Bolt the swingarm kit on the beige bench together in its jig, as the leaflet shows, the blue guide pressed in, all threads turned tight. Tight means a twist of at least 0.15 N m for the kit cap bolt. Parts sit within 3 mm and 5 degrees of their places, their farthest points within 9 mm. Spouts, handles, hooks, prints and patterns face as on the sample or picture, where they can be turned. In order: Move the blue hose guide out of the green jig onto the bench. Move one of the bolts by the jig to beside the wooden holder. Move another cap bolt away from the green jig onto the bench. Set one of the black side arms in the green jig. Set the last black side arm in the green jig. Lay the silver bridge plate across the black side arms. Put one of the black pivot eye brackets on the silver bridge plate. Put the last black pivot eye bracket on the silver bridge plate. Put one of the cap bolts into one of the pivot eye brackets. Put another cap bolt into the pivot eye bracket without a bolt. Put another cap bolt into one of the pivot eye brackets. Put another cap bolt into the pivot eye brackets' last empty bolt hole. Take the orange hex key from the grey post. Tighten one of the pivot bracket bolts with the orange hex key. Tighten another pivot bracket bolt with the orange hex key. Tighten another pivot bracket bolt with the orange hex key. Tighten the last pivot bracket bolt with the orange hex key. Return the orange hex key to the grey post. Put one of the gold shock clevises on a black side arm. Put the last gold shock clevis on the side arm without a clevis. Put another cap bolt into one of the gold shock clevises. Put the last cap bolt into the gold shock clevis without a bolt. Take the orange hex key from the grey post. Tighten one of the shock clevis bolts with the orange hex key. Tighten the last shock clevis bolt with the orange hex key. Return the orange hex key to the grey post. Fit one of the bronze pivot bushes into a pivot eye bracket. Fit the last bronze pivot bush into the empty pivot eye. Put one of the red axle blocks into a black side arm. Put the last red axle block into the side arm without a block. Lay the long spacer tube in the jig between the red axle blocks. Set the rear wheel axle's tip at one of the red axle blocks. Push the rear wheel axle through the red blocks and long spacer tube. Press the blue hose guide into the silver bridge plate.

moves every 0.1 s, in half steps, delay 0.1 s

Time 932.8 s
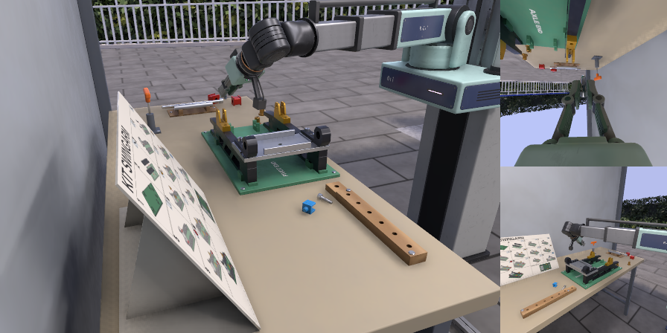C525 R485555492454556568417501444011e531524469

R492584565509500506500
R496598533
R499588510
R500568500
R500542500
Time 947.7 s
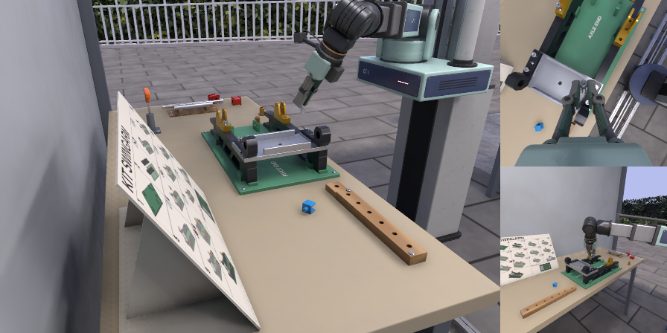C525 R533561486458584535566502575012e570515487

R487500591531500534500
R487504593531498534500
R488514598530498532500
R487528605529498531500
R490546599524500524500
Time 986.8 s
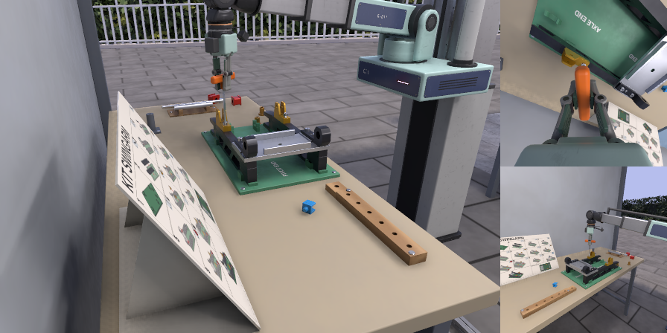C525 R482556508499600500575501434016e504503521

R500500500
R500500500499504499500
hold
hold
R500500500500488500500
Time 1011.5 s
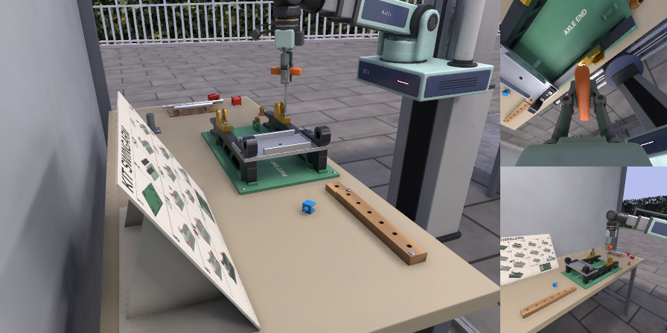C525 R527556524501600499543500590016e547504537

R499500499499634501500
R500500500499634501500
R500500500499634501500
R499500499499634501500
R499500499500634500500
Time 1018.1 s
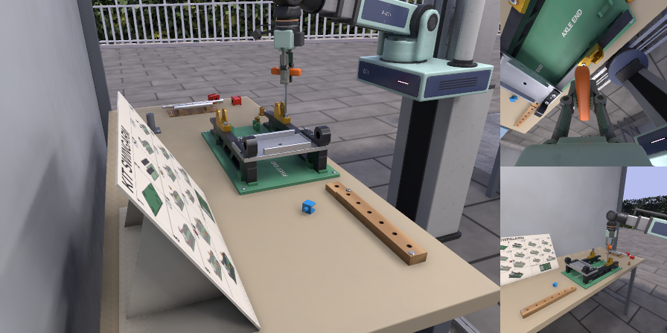C525 R527556524501600499552500586016e547504537

R499500499499634501500
R499500499499634501500
R499500499499634501500
R497500500499634501500
R499500501499634501500
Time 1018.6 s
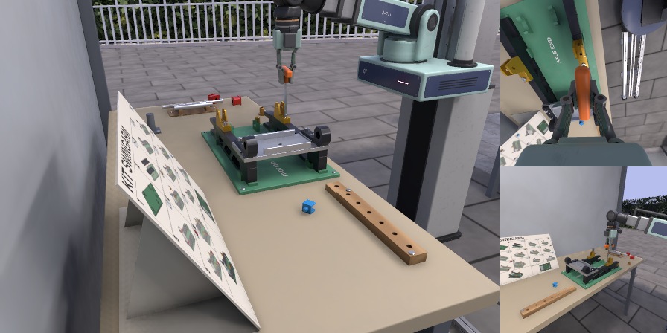C525 R527556523500600499600500502016e547504537

R499500501499628501500
R500500500499590501500
R500500500500548500500
hold
hold
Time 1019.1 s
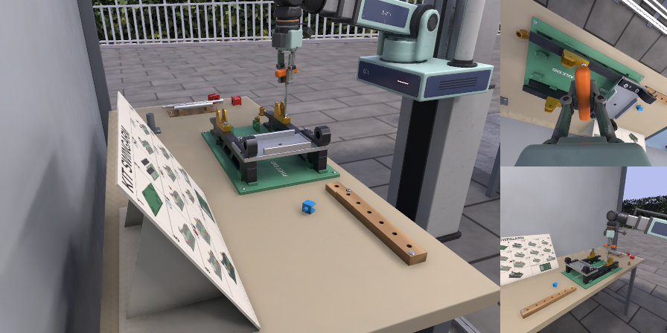C525 R527556524499600499573500432016e548504537

hold
R500500500500488500500
R500498500500478500500
R500492500500480500500
R500486500500482500500
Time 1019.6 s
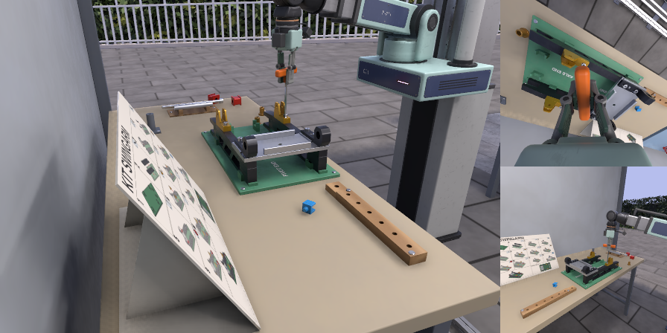C525 R526556523499600499576500435016e548504537

R500486500500452500500
R500492500500412500500
R501496499500380500500
R501500499500370500500
R501500499500366500500
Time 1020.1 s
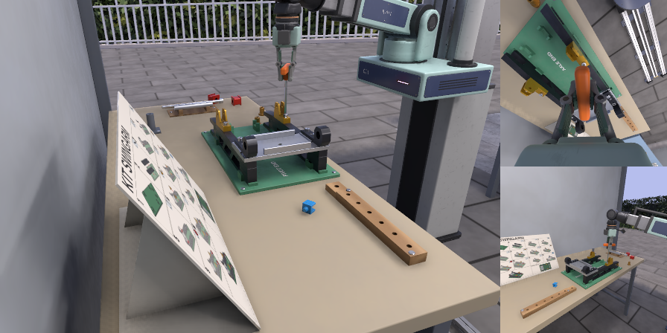C525 R527554523500600499599500483016e547502537

R501500501500366500500
R501500501500366500500
R501500501500366500500
R500502500500366500500
R500500500500366500500
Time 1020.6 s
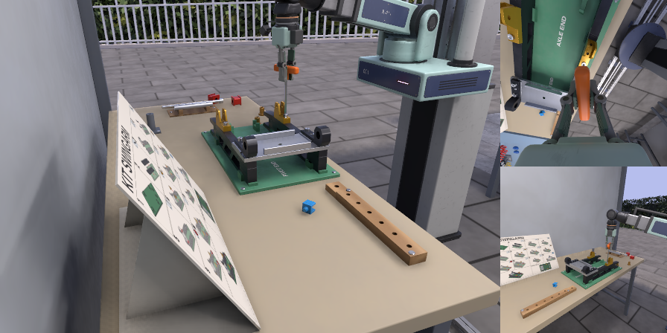C525 R527554523501600499567500574016e547502537

R500500503500366500500
R500500503500366500500
R500500503500364500500
R500500500500364500500
R500500500500366500500
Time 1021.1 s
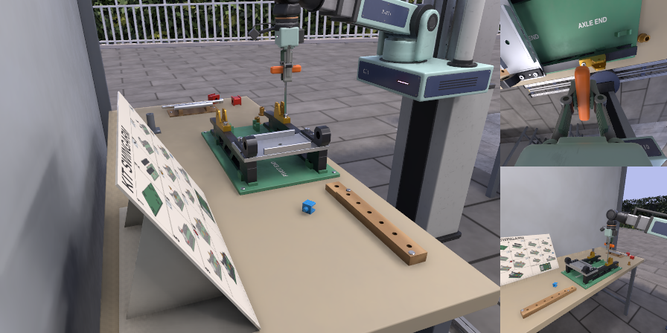C525 R527554524501600500474501596016e547502537

R500500500500366500500
R499502501500366500500
R499502501500366500500
R499502501500366500500
R500500500499366501500
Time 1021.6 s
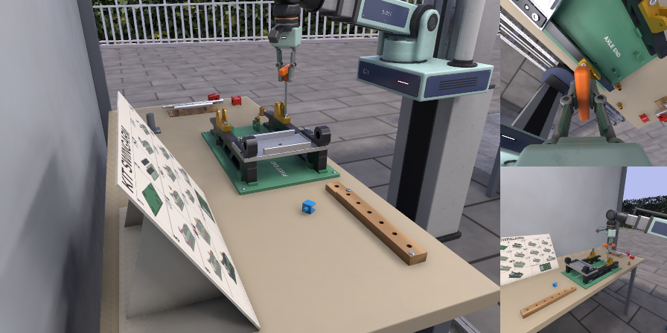C525 R527555524501600501408501539016e547503537

R499500499499364501500
R499500499500364500500
R499500499501364501500
R499500499500366500500
R500500500500366500500
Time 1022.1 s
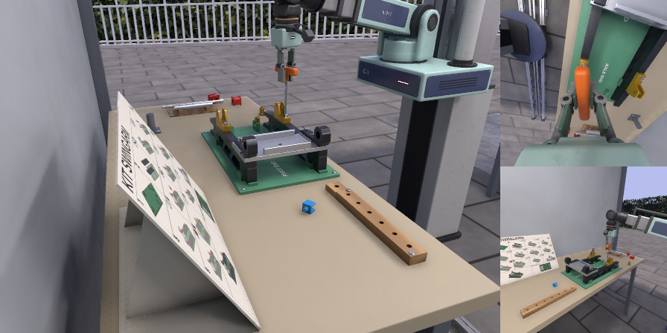C525 R526555524500600501424500435016e547503537

R500500500500374500500
R500502500500410500500
R500504500
R500506500500496500500
R500506500500524500500
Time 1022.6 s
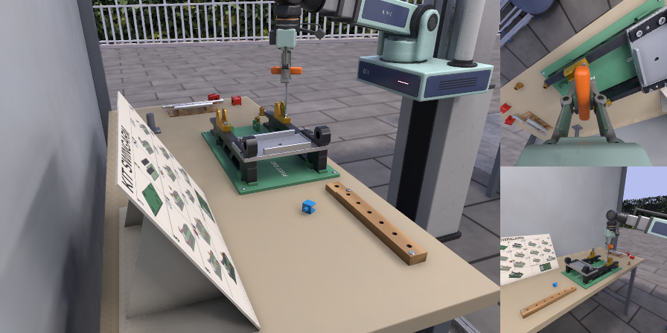C525 R526555524499600500483500401016e547503537

R500504500500564500500
R500502500500598500500
R501502501500624500500
R501502501500632500500
R501502501500634500500
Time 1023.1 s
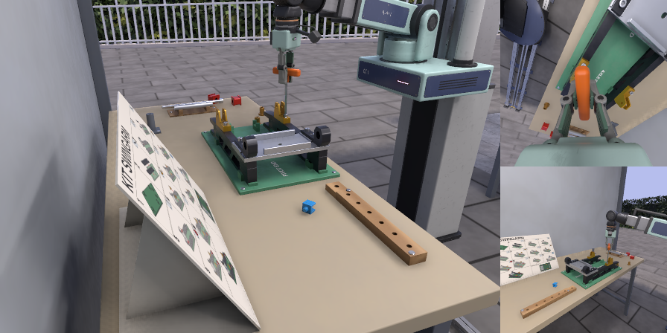C525 R526556524499600501431500428016e547504537

R500502500500634500500
R501502499500634500500
R501502499500634500500
R501502499500634500500
R500500500499636499500
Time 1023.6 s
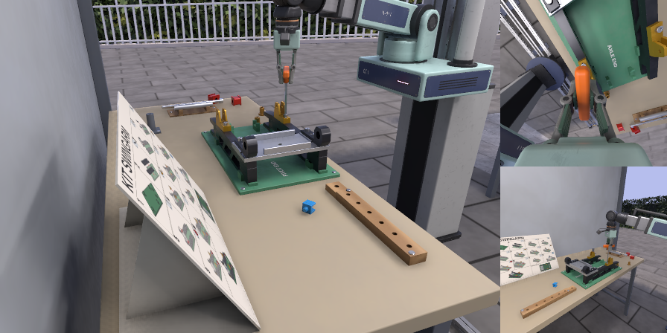C525 R527556524500600501402500520016e547504537

R500500500499636499500
R501500499500634500500
R501500499500634500500
R501500499500634500500
R500500500497634500500
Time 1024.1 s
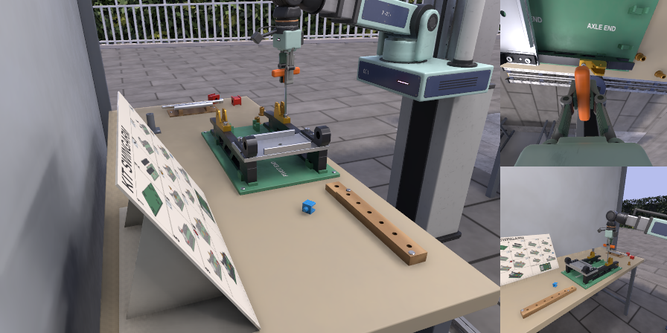C525 R527556524501600500464500593016e547504537

R499500499500634500500
R499500499500634500500
R499500499500636500500
R499500499499636501500
R499500499499634501500
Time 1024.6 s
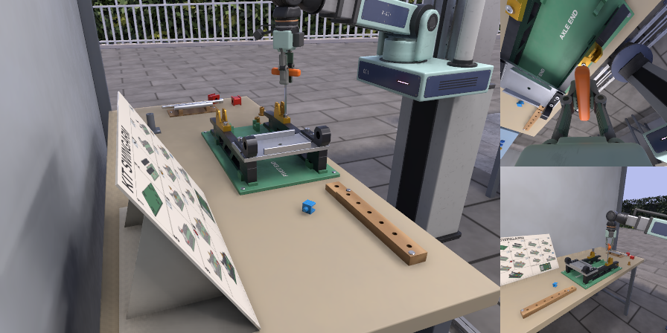C525 R527556524501600499560500580016e547504537

R499500499500634500500
R499500499500634500500
R499500499499634501500
R500500500499634501500
R499500501499634501500
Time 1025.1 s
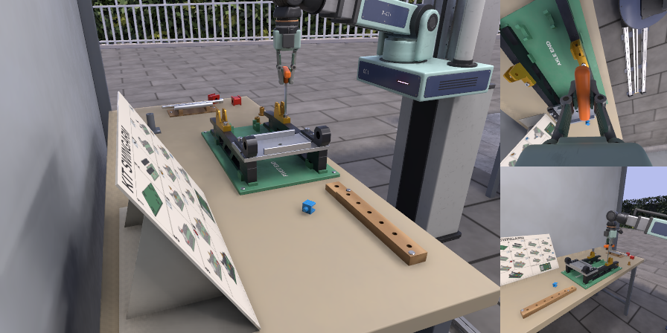C525 R527556523500600499600500493016e547504537

R499500501499628501500
R499500501500590500500
R500500500500548500500
hold
hold
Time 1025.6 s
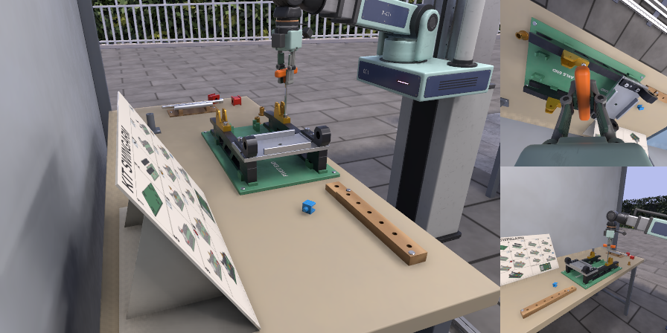C525 R526556524499600499571500430016e548504537

hold
R500500500500488500500
R500498500500480500500
R500492500500480500500
R500486500500482500500
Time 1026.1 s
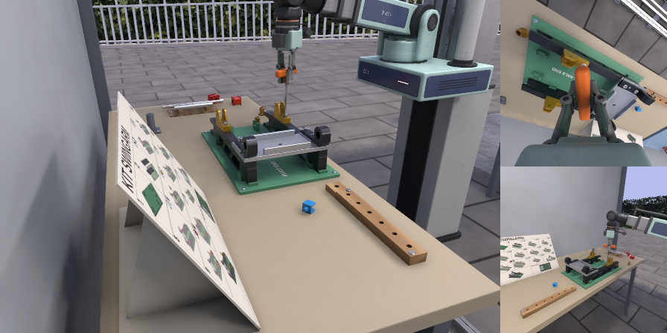C525 R527556523499600499576500435016e548504537

R500486500500452500500
R500492500500412500500
R501496499500380500500
R501500499500370500500
R501500499500366500500
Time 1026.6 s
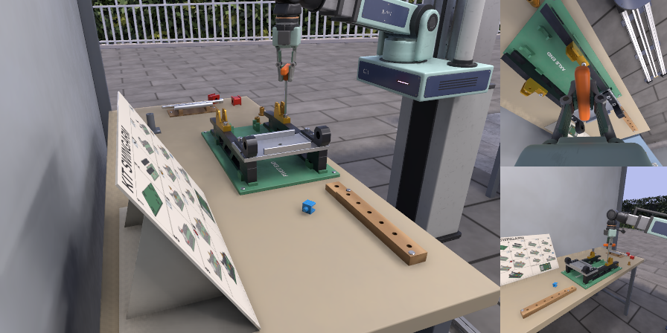C525 R527554523500600499599500483016e547502537

R500500500500366500500
R500500500500366500500
R501500501500366500500
R501500501500366500500
R501500501500366500500
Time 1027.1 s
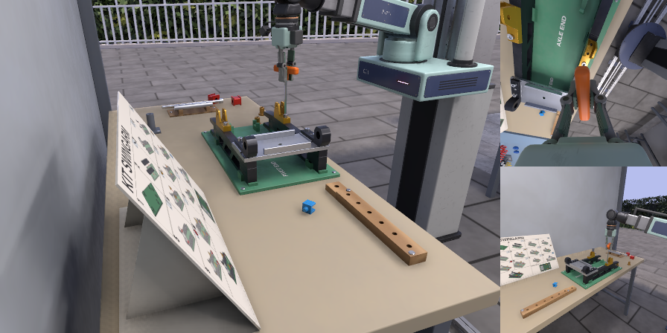C525 R527554523501600499567500574016e547502537

R500500503500366500500
R499502501500366500500
R499502501500364500500
R500500500500364500500
R501500501500366500500
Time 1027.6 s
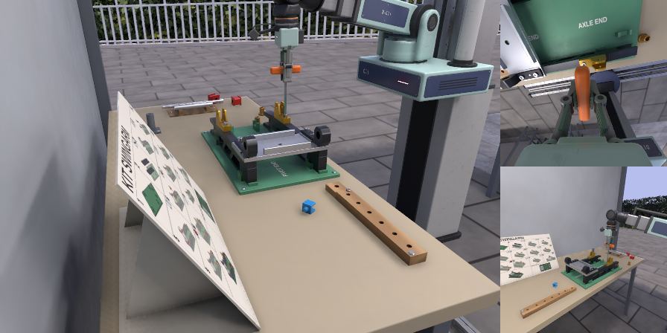C525 R527555524501600500474501596016e547503537

R501500501500366500500
R499500501500366500500
R497500500499366501500
R497500500499366501500
R500500500500366500500
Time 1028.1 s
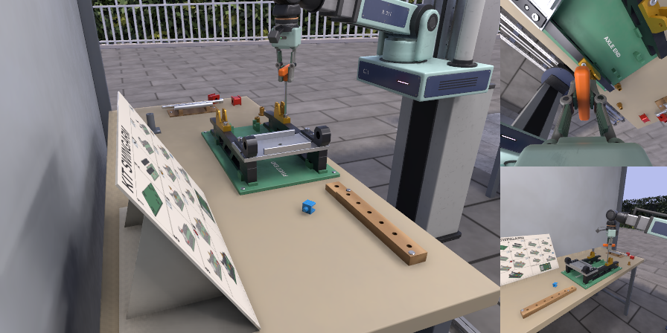C525 R527555524501600501404501530016e547503537

R500500500501364501500
R500502500501364501500
R499502499500364500500
R499500499500366500500
R499500499500366500500
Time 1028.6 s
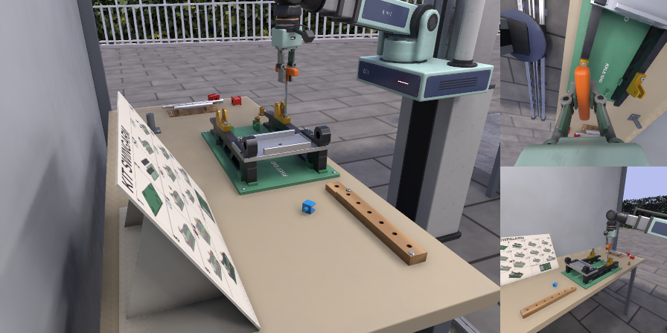C525 R527555524500600501424500435016e547503537

R500500500500374500500
R500502500500410500500
R500504500
R500506500500496500500
R500506500500524500500
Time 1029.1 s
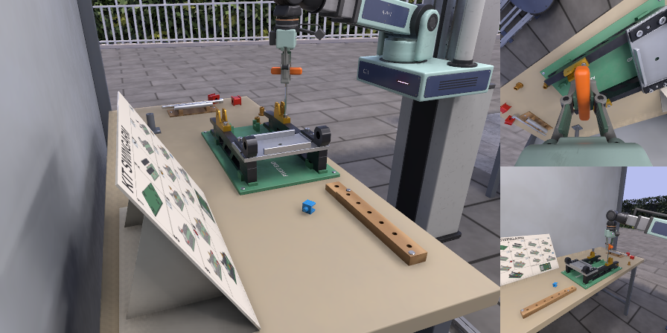C525 R526555524499600500483500401016e547503537

R500504500500564500500
R500502500500600500500
R501502501500624500500
R501502501500634500500
R501502501500636500500
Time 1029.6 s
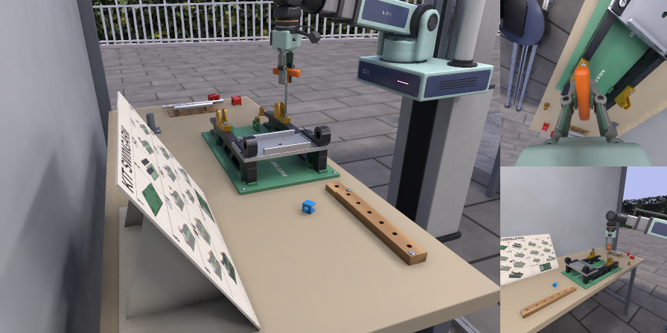C525 R526556524499600501430500428016e547504537

R500502500500636500500
R500502500500636500500
R501502499500636500500
R501500499500636500500
R501500499500636500500
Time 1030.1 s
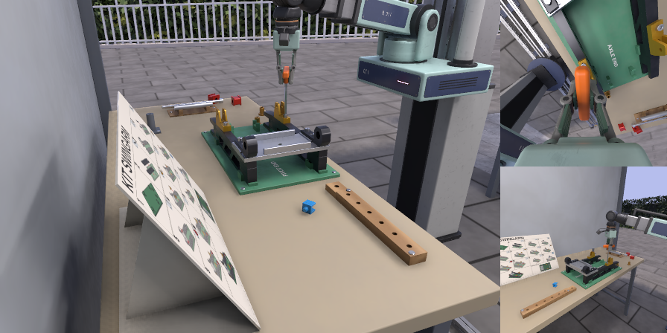C525 R527556524500600501402500522016e547504537

R501500499500636500500
R500500500497636500500
R500500500497636500500
R500500500497636500500
R500500497500636500500
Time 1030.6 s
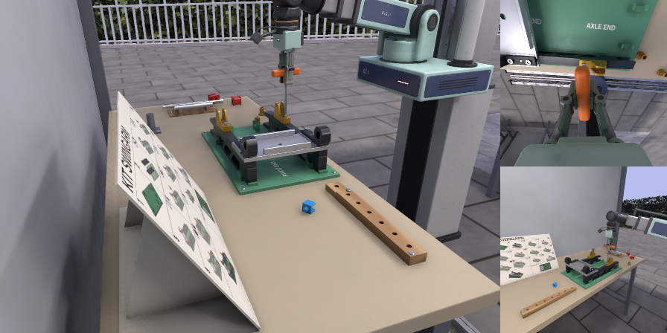C525 R527556524501600500467501594016e547504537

R500500497500636500500
R500500497500636500500
R499500499497636500500
R499500499497636500500
R499500499497636500500
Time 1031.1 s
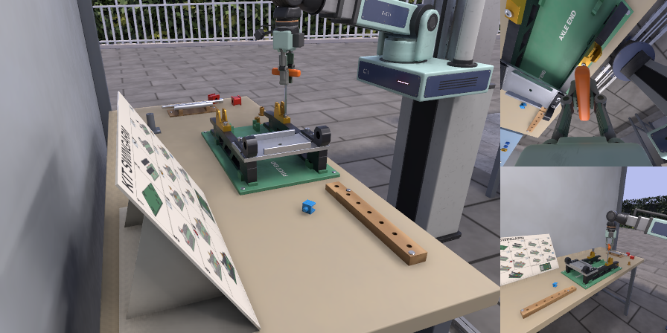C525 R527556524501600499563500578016e547504537

R499500499500636500500
R499500499500630500500
R499500499500592500500
R500500500499548501500
hold
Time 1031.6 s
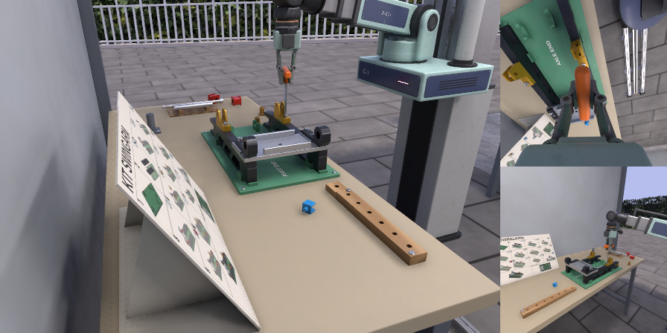C525 R527556523500600499600500500016e547504537

hold
hold
R499500499500522500500
R499500499500546500500
R499500499500564500500
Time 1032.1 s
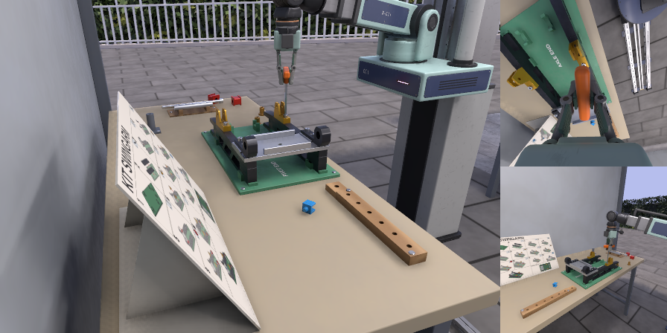C525 R527556523500600499600500495016e548504537

R500500500499566501500
R500500500499548501500
hold
hold
hold
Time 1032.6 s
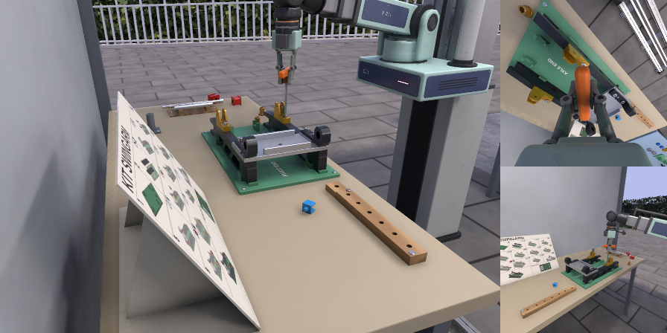C525 R527556523499600499591500458016e548504537

hold
R500500500499538501500
R499500501497570500500
R499500501497568500500
hold
R500500500500516500500
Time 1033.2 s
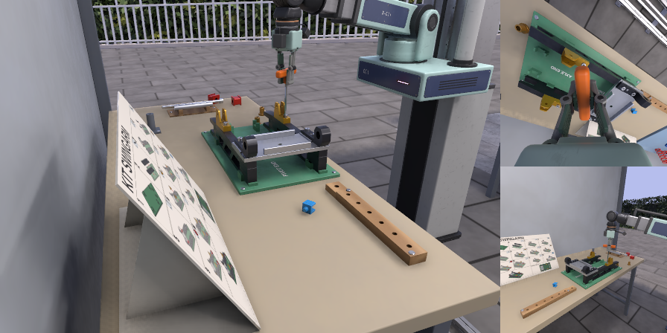C525 R526556524499600499576500435016e548504537

hold
hold
R500500500500494500500
R500498500500486500500
R500492500500486500500
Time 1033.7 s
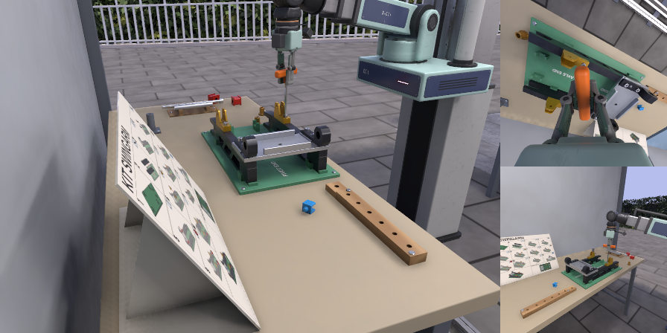C525 R526556523499600499573500431016e548504537

R500486500500484500500
R500486500500456500500
R501492499500422500500
R501498499500394500500
R501500499500386500500
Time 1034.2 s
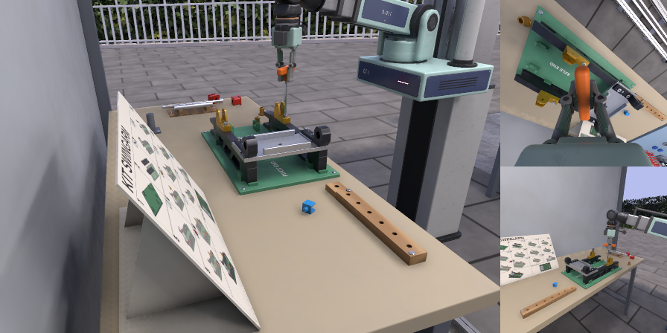C525 R527554523499600499588500452016e547503537

R500500500500384500500
R500500500500384500500
R501500501500384500500
R501500501500384500500
R501500501500384500500
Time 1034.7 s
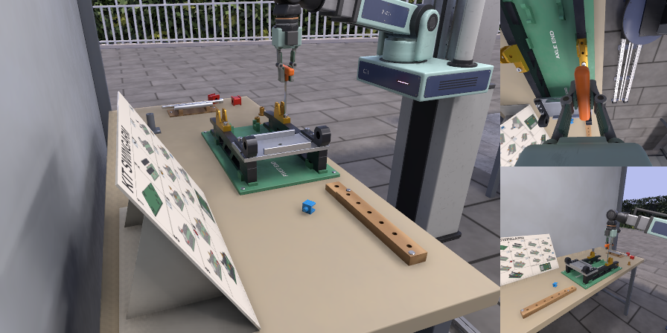C525 R527555523500600499593500536016e547503537

R500500500500382500500
R500500500500382500500
R500502500500390500500
R501504501500422500500
R501508501500462500500
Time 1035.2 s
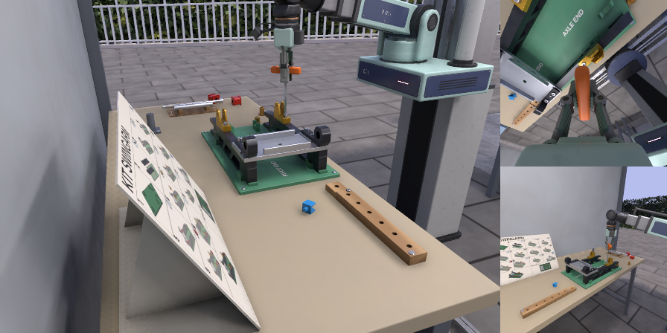C525 R527555523501600499533500594016e547503537

R500508500500498500500
R500508500500524500500
R499506499500550500500
R500504500499566501500
R500504500499558501500
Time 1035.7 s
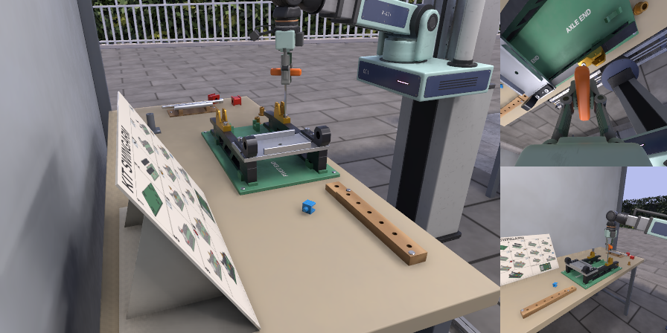C525 R527556524501600500527500596016e547504537

hold
R499504499500518500500
hold
hold
R499504501500496500500
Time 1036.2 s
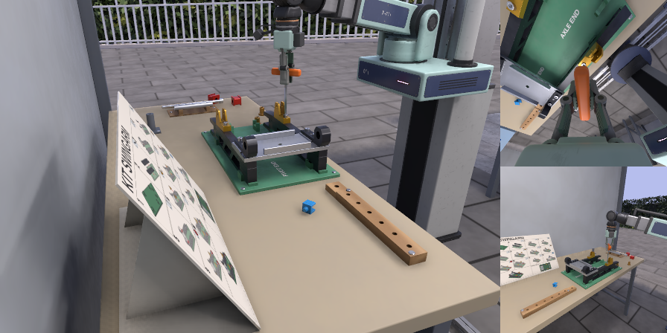C525 R527556523501600499549500587016e547504537

R499504501500486500500
R499502501500484500500
R500502500500488500500
R500496500
R500490500500494500500
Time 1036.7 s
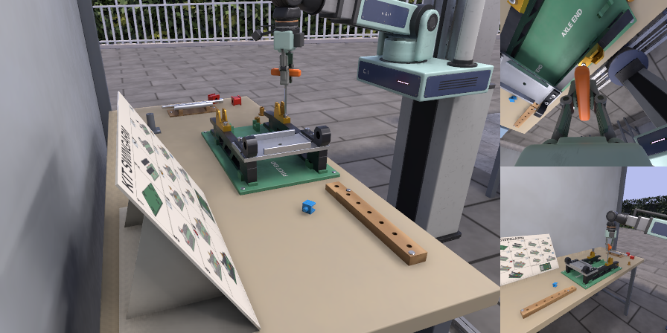C525 R527556524501600499542500591016e547504537

R500484500500494500500
R500476500500494500500
R500456500
R497438500
R483440506500504500500
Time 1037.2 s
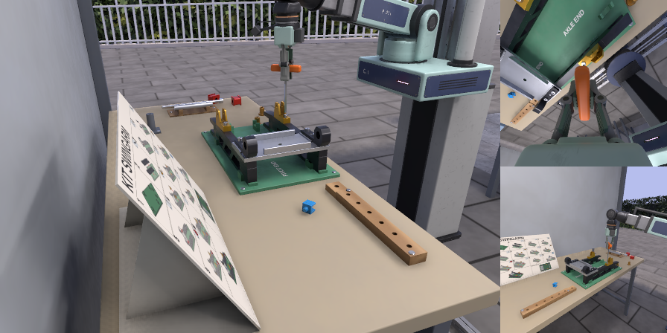C525 R527552524501600499538500592016e547501537

R463458512500508500500
R431478522500518500500
R403488528500524500500
R383496534500530500500
R373500538500532500500
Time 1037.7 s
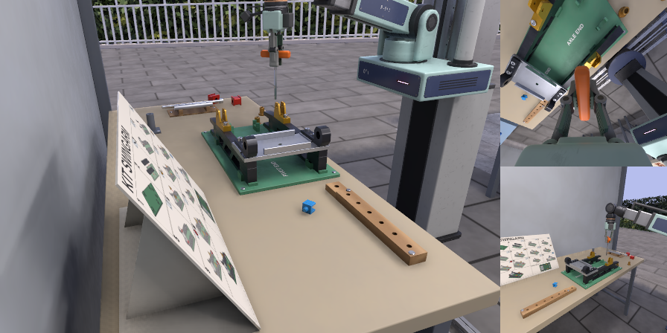C525 R517544527501600499546500589016e537493539

R370504538501532501500
R369506539501532501500
R370508538501532501500
R370508538501532501500
R370510538499532501500
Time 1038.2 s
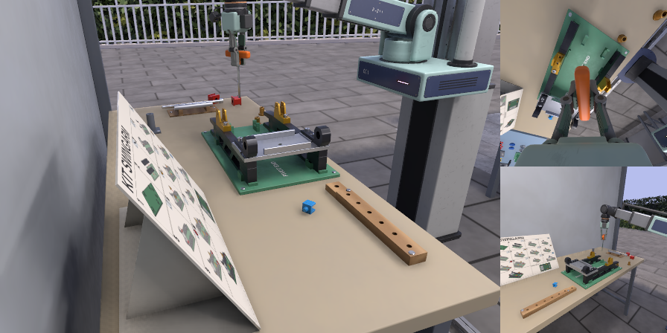C525 R489544535501600499566500575016e511493545

R369512539499532501500
R370514541500530500500
R372514539501530501500
R370514538501528501500
R370516538501528501500
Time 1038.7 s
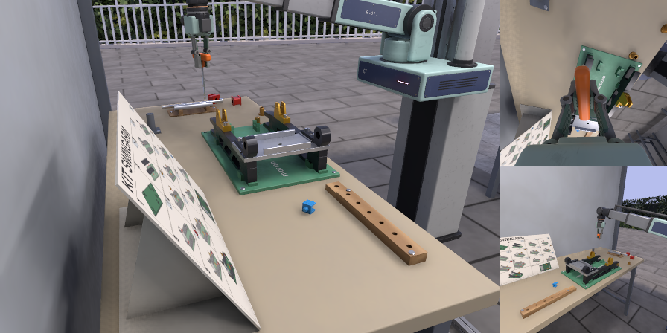C525 R461547544501600499582500558016e484495551

R370518538500526500500
R372520539500526500500
R373524538499524501500
R374526536500522503500
R383530534501516501500
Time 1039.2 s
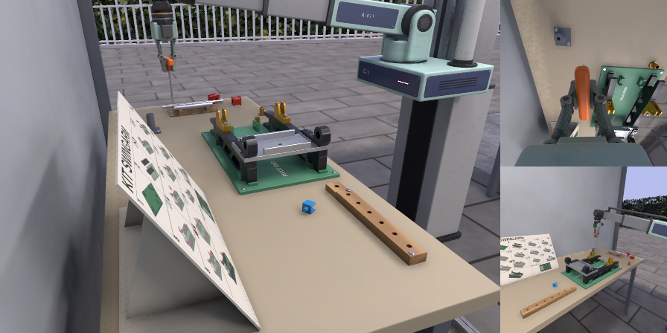C525 R433551553501600499592500540016e457498558

R398532529501510501500
R431534522
R463532512
R487522504
R496510501500500500500
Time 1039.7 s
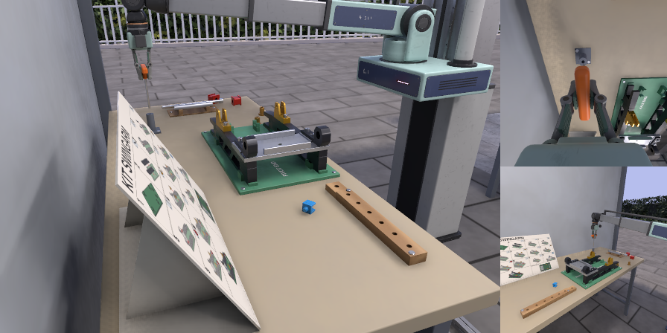C525 R413558558500600499594500533016e438504563

hold
hold
hold
R503510500
R503520500
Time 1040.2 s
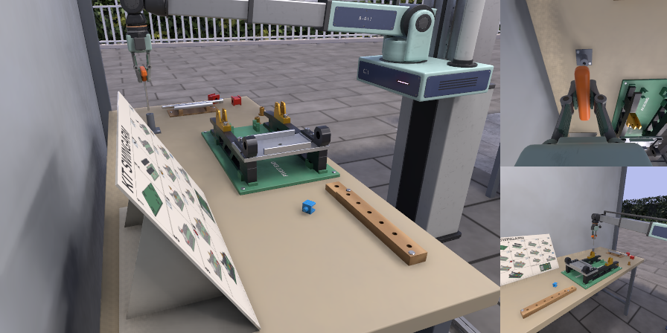C525 R413560559500600499594500533016e437505563

R501526499
R500522500
R500512500
R500506500
hold
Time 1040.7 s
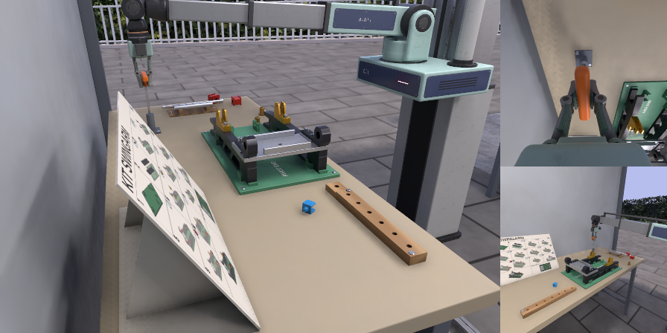C525 R413564559500600499594500533016e438509563

hold
hold
R500512500
R500528500
R500544500
R500550500
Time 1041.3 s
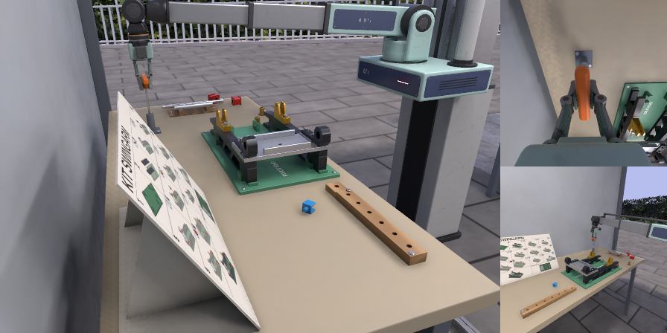C525 R413567559500600499594500533016e438511563

R500548500
R500544500
R500534500
R500524500
R500512500
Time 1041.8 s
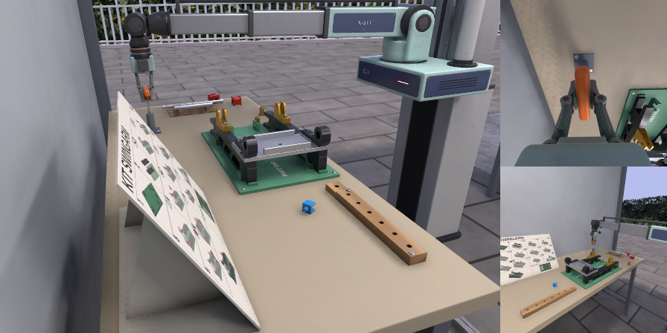C525 R413576559500600499594500533016e438520563

R500504500
hold
hold
R500500500500500500517
hold
hold
